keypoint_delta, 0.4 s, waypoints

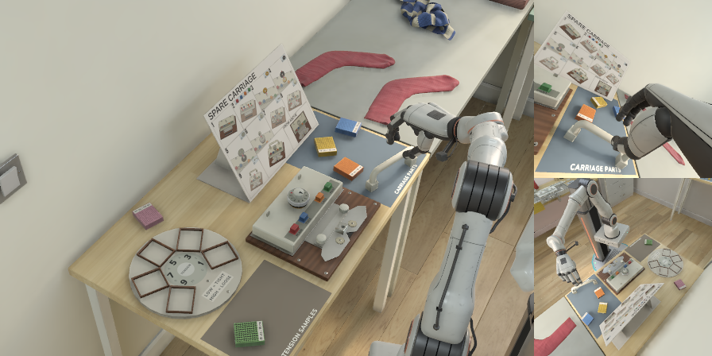R 390 1270 1439, -25 92 29, -59 -38 71, 34, tips 21 39 177, 34 94 178, 9 94 178, -14 57 94, -30 55 84. Base. Camera 1391, 1 70 72, 100 -1 0

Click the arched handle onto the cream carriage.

R493546499503502499497498504t500500500m500501500r500500500l500500500 B500500500
